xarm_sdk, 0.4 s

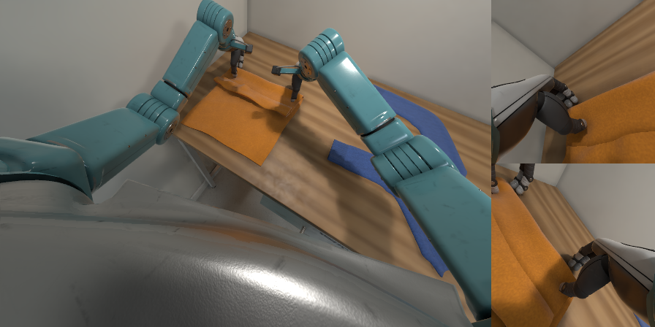R 627 -8 870, 0 0 -100, 100 5 0, 39, tips 15 20 124, 21 74 125, 4 74 125. L 682 217 869, 1 0 -100, -100 -5 -1, 39, tips 15 -20 124, 21 -74 126, 4 -75 125. Base. Camera 145 18 1286, 39 12 -91, 30 -96 0
right.set_servo_cartesian([627.2, -8.1, 869.6, 179.9, 0.0, 93.0])
right.set_gripper_position(348)
right.move_thumb(14.8, 20.0, 124.2)
right.move_index(20.9, 74.0, 125.1)
right.move_middle(4.3, 74.4, 125.5)
left.set_servo_cartesian([681.7, 217.0, 869.4, -179.5, -0.1, -86.8])
left.set_gripper_position(350)
left.move_thumb(14.9, -19.9, 124.2)
left.move_index(21.1, -74.3, 125.5)
left.move_middle(3.7, -74.5, 125.2)
base.move(0.0, 0.0, 0.0)

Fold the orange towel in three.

right.set_servo_cartesian([627.2, -8.1, 866.1, 179.9, 0.0, 93.0])
right.move_thumb(15.8, 20.1, 124.0)
right.move_index(20.9, 73.0, 125.1)
right.move_middle(4.3, 73.4, 124.5)
left.set_servo_cartesian([682.0, 217.0, 865.1, -179.6, -0.1, -86.8])
left.set_gripper_position(342)
left.move_thumb(14.9, -20.7, 124.2)
left.move_index(21.0, -73.9, 125.3)
left.move_middle(3.7, -73.8, 125.0)
